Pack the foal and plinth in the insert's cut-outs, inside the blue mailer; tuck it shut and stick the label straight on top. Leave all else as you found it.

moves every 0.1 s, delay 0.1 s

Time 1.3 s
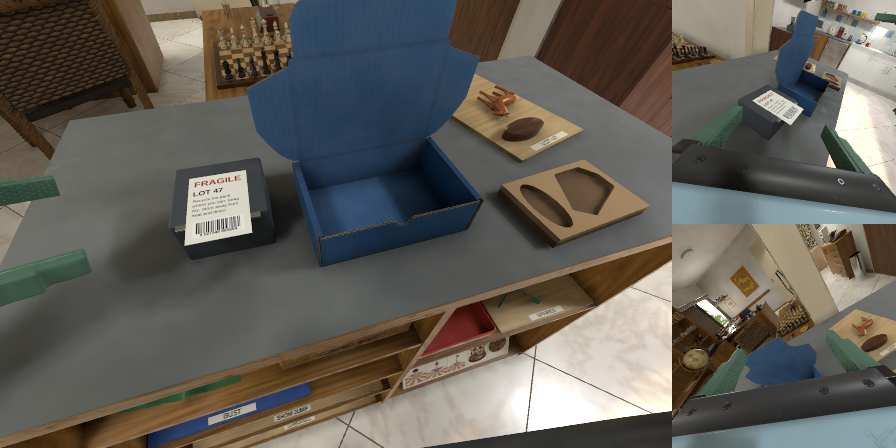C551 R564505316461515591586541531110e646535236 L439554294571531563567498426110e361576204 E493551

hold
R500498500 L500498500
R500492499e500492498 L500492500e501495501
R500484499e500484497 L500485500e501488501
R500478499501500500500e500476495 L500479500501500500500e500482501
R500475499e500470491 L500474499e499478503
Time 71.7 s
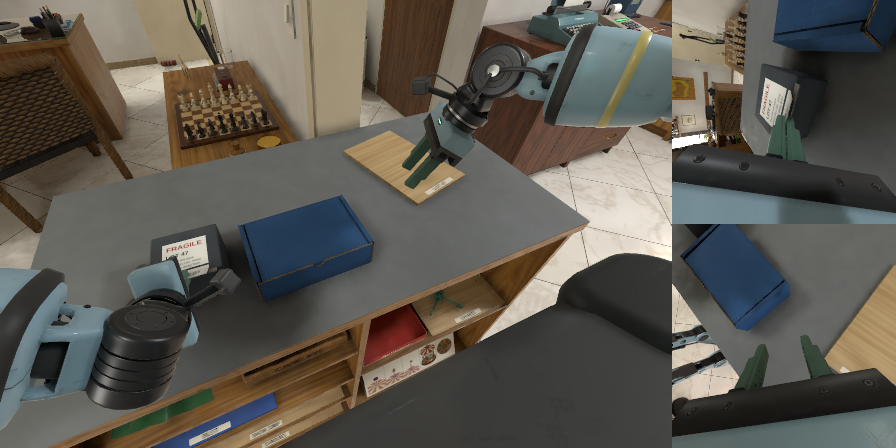C547 R534593367453588504507500600046e614536311 L436607318470557577521582447000e391533258 E476547

R500500501500500500460 L500488502
R500500500500500500460 L500482502
R500500499500500500472 L500480500
L501474500
L505468503e503477494
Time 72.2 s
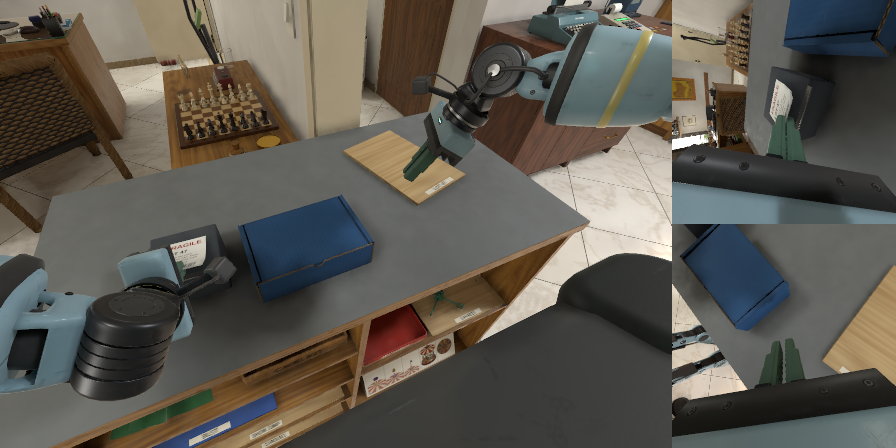C547 R534593366453588504507500600000e614535310 L436599319470557577520582447000e390526254 E476547

L517475510500499500500e516482507
R499501501 L531486516e528492520
R491505501500498499500 L538495520500499500500e535499526
R481508500500495499500 L539500522500498500500
R475511499500494498500 L539503522
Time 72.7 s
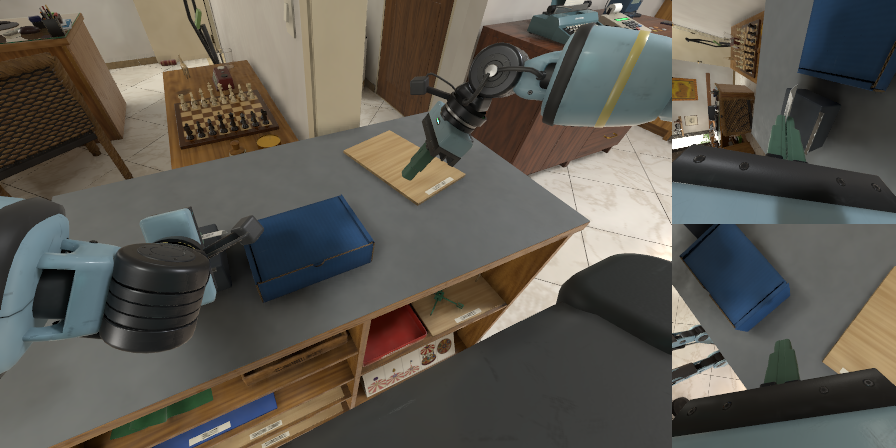C547 R531594366454589503505500600000e610535313 L450589326469557576521582447000e405522264 E476547

R473511499500493498500 L539503521500499500500
R472511498500493498500 L540502521
R473511499500494499500 L540502521500499500500
R477510499500494499500 L540502521e540507514
R482507500500495499500e480495509 L538502520501499500500
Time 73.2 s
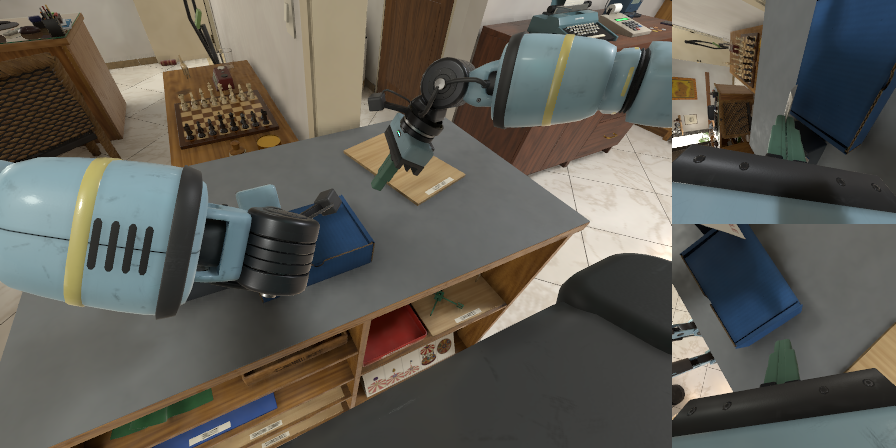C547 R516600366457590497492500600000e597534321 L472591338467558575523582447000e426528274 E476547

R489504499e488496505 L532501517501499500500
R496501500 L523502512
L512501507
R500500500 L505500503
hold
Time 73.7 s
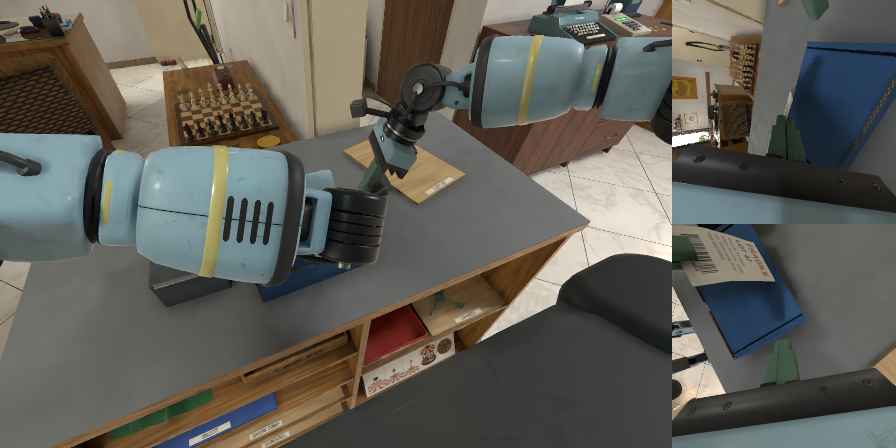C547 R512601366457590495489500599000e594533322 L484592345466557575524582448000e437531277 E476547

hold
hold
hold
R488500496 L501509500
R475500493 L504517499
R467500491 L505519494
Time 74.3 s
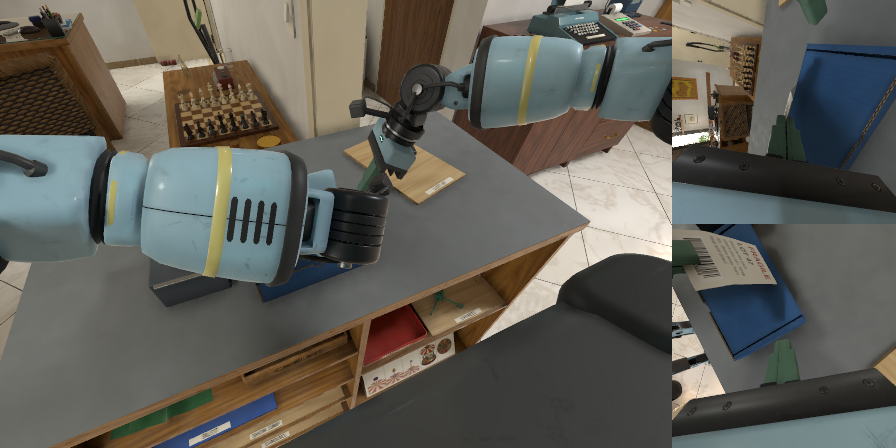C547 R510602365457590496489500599000e593533322 L485593345466557575523582448000e437532277 E476547

R464500490 L505517490
R463500489 L505516490500501500500e500515502
R462500489 L504516491e497520502
R462500490 L502515494e498517501
R464501491e472500505 L501513496
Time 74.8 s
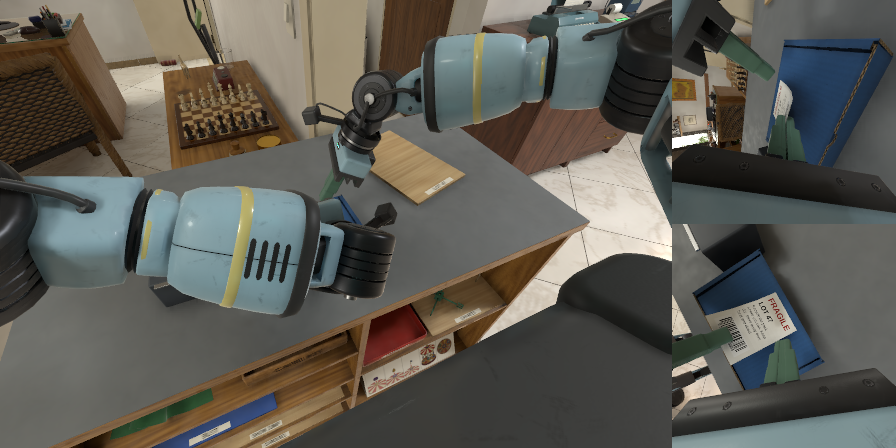C547 R488602359458590495489500599000e575530327 L488604340467557575523582448000e439541278 E476547

R474506493501500500500e479504504 L501510497
R484513495 L502509498
R492514498 L502504500
R498515499 L501502500
R500510500 L500501500
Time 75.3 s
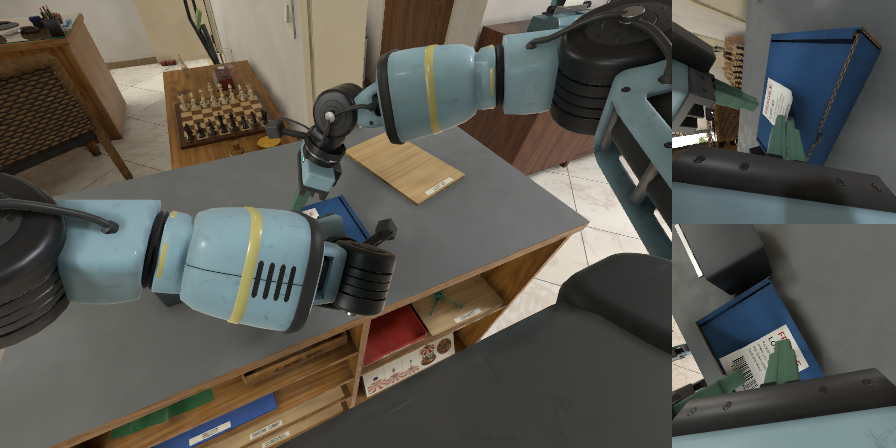C547 R478606356458591496489499599000e568532329 L488608340467557575523582448000e440544279 E476547

hold
hold
hold
R501504500e502506501
R501508501e502508501
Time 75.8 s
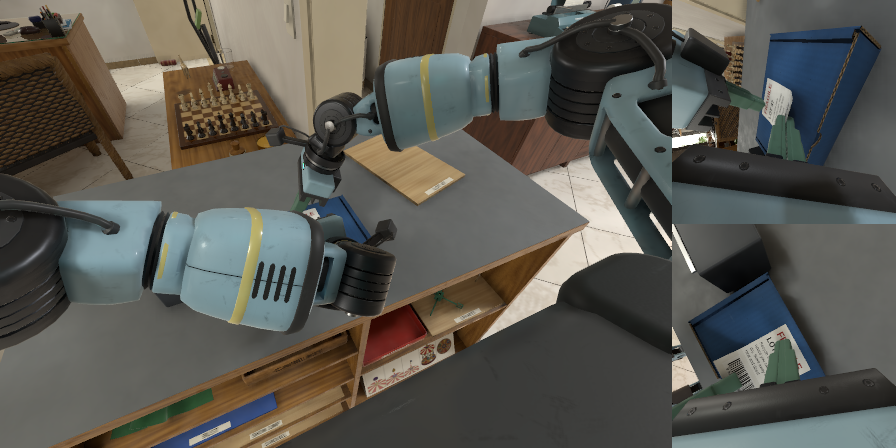C547 R478609356458590496489499599000e567533329 L488608340467557575523582448000e440544279 E476547

R501510501500501500500e501508501
R500508502500501500500
R500507501
hold
hold
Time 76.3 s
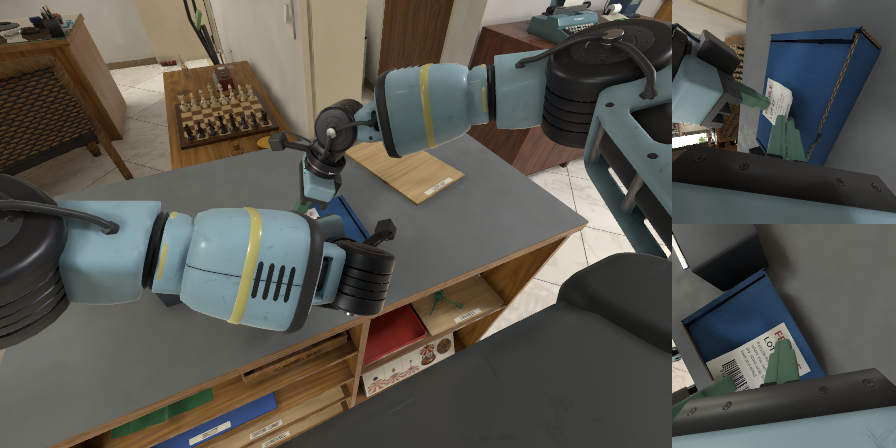C547 R478612357457590496490499600000e568536330 L488608340467557575523582448000e439544279 E476547

hold
L500500500499500500520
hold
hold
hold
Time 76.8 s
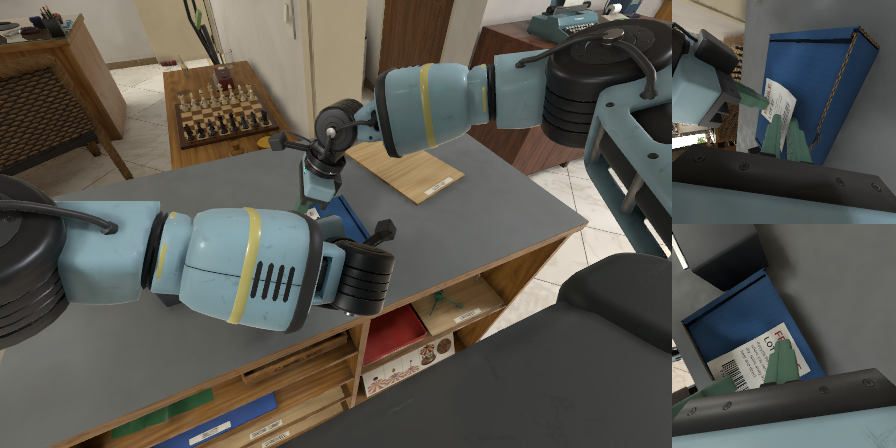C547 R478612357457590496490499600000e568536330 L488608340467558575523582447020e439544279 E476547

L500499500
L503494493
L504488486500499499500
L495487484498498495500
L484489485495497490500
